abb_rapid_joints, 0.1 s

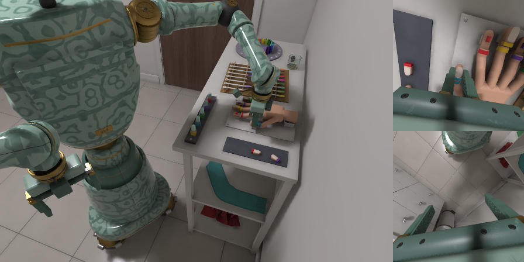R joints 102 43 -101 127 -123 98 -126, 380 -154 939, 0 0 -100, 0 100 0, 110. L joints 65 84 -77 102 106 -84 78, 393 494 845, 0 1 -100, -57 82 1, 16. Torso joints 302. Base. Camera 799 -72 1486, -56 40 -72, 58 81 0
T_ROB_R: MoveAbsJ [101.8,43.2,-100.5,127.1,-123.3,98.5,-126.2], vmax, fine, tool0;
T_ROB_R: g_MoveTo 110.0;
T_ROB_L: MoveAbsJ [65.0,84.4,-77.2,101.9,105.7,-83.7,77.7], vmax, fine, tool0;
T_ROB_L: g_MoveTo 16.1;
Set_torso [302.3];
Set_base [0.0,0.0,0.0];

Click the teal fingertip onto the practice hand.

T_ROB_R: MoveAbsJ [101.7,43.3,-100.5,127.2,-123.4,98.4,-126.2], vmax, fine, tool0;
T_ROB_L: MoveAbsJ [65.1,84.6,-77.0,102.1,106.1,-84.0,77.8], vmax, fine, tool0;
T_ROB_L: g_MoveTo 8.1;
Set_base [-0.1,0.0,0.0];
